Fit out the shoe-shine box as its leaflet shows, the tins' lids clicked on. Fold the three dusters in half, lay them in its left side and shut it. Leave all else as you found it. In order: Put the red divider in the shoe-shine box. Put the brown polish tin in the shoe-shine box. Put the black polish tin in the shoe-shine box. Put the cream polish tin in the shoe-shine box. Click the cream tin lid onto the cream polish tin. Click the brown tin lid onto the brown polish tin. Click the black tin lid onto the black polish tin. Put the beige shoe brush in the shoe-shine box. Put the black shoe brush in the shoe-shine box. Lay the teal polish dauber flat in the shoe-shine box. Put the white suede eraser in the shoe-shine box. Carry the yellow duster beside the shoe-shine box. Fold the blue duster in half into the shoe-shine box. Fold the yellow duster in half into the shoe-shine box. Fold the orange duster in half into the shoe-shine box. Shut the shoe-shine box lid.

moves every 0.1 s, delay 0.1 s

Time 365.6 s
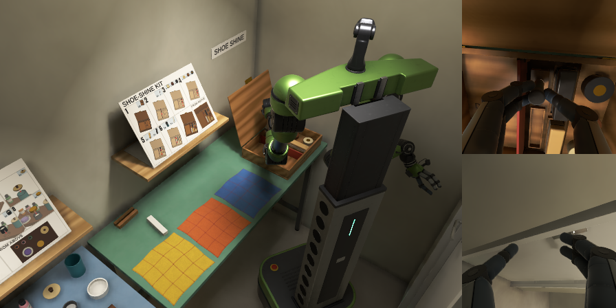C541 R745814553551529419488409460066t500458645i512541647m488541646e631788569 L565828676491600499561506579012t500515644i512486646m488486646e560783577

L501505498
L500504498
L500504498
L500504499
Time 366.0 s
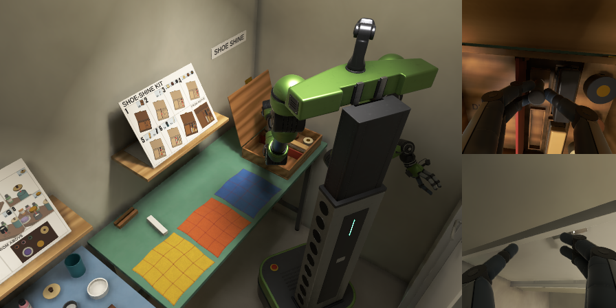C541 R745814553551529419488409460066t500458645i512541647m488541646e631788569 L565830676492600499561506579012t500515644i512486646m488486646e560783577

L500504499
L500504499
L499504499
hold
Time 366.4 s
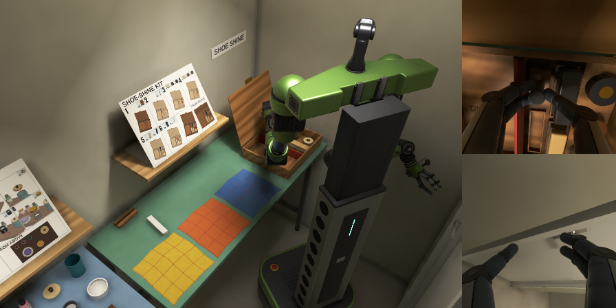C541 R745814553551529419488409460066t500458645i512541647m488541646e631788569 L566831676492600499561506579012t500515644i512486646m488486646e560784576

hold
hold
L501498499t500498500i500501500
L501497500t500499500m500501500
Lt500501500i500499500m500499500
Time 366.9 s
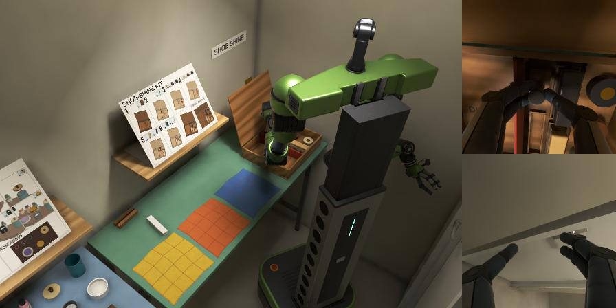C541 R745814553551529419488409460066t500458645i512541647m488541646e631788569 L565831676492600499561506579013t500515645i512485646m488486646e560784577

Lt500502500i500498500m500498500
L500498499t500503500i500496500m500497500
Li500497500
L500497499m500498500
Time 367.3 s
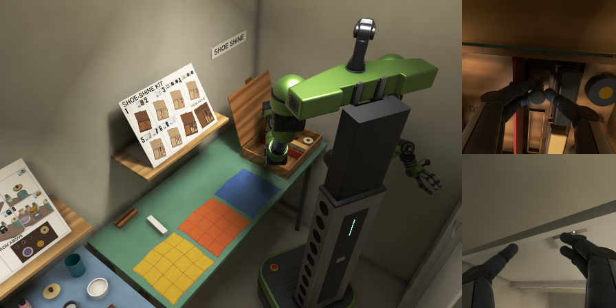C541 R745814553551529419488409460066t500458645i512541647m488541646e631788569 L566831676492600499561506579019t500518645i512482646m488483646e560783577

L500498499
hold
hold
hold
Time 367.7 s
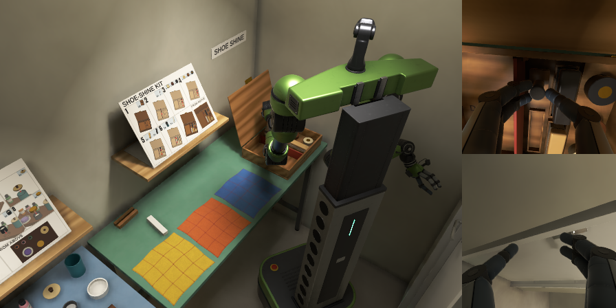C541 R745814553551529419488409460066t500458645i512541647m488541646e631788569 L566831676492600499561506579020t500519645i512481646m488482646e560783577

hold
hold
hold
hold
hold
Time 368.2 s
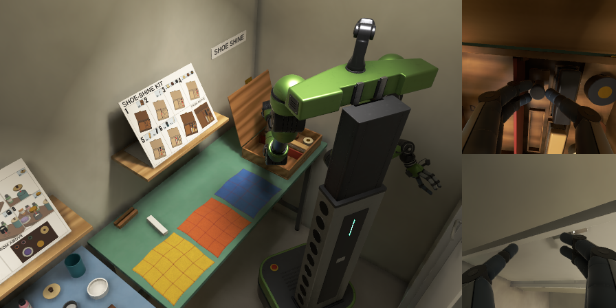C541 R745814553551529419488409460066t500458645i512541647m488541646e631788569 L566831676492600499561506579020t500519645i512481646m488482646e560783577

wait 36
R500496499e500496500 L500495499e500496501
R500489499e500489500 L500488499e500489501
R500480499e500481500 L500479499e500480501
R500472499e500475500 L500472499e500475501
R500467499e500473500 L500467499e500473501
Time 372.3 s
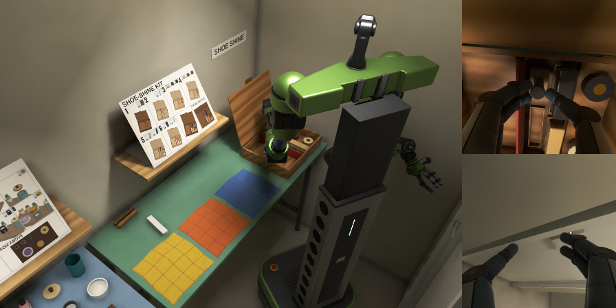C541 R745809553551529419488409460066t500458645i512541647m488541646e631783569 L566825676492600499561506579020t500519645i512481646m488482646e560778577

R500469499e500473500 L500469499e500473501
R500470499e500474500 L500470499t500501500m500499500e500473501
R500473498e500474500 L500473498i500499500e500473501
R500473498e500473500 L499473499t500502500m500498500e500473501
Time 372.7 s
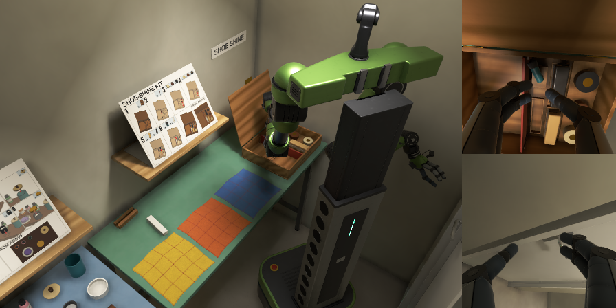C541 R745798553551529419488409460066t500458645i512541647m488541646e631774569 L566815676492600499561505579021t500519645i512481646m488481646e560769577

R499474498e500473500 L499473498e500473500
R499474499e500473499 L499474499e500473500
R499475499e500473499 L500474498e500473500
R500478499e500473499 L500477499e500473500
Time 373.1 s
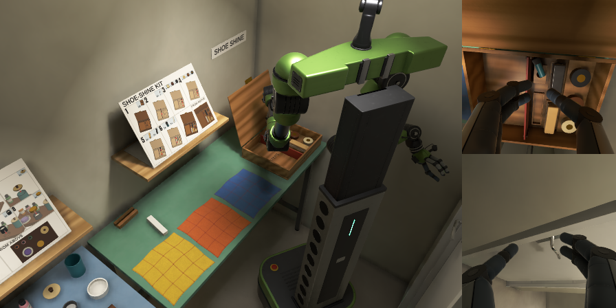C541 R745789553551529419488409460066t500458645i512541647m488541646e631765569 L566806676492600499561506579023t500521645i512481646m488480646e560760577

R500484499e500478500 L500484499e500478500
L500492499
R500497499
hold
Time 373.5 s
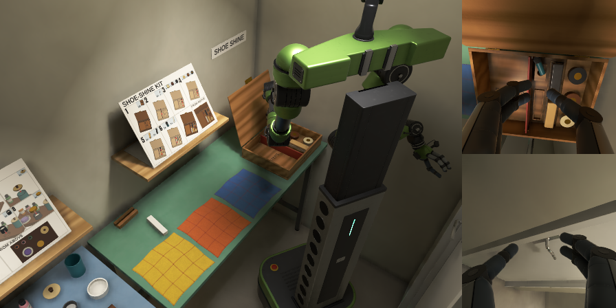C541 R745785553551529419488409460066t500458645i512541647m488541646e631759569 L566802676492600499561506579023t500521645i512481646m488480646e560755577

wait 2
L501503500500497502500
L503508502499494504500t500501500i500499500
L505515503498490507500
L506521505497488510500m500499500
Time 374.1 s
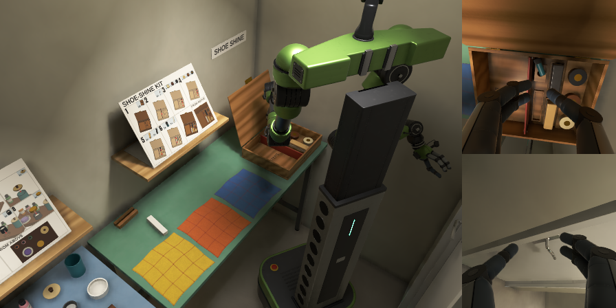C541 R745785553551529419488409460066t500458645i512541647m488541646e631759569 L566804677489599498558508581024t500521645i512480646m488480646e561754578

L505525505497486511500
L505527505498486512500t500501500i500499500
L503529504498487510500
L502530503499489509500
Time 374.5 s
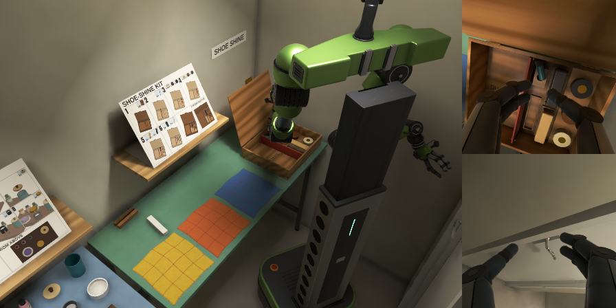C541 R745785553551529419488409460066t500458645i512541647m488541646e631759569 L568812679478597491542518589026t500522645i512479646m488479646e565752582

L500530502499493506500
L499530501500496504500
L496528499500498502500
L494525497
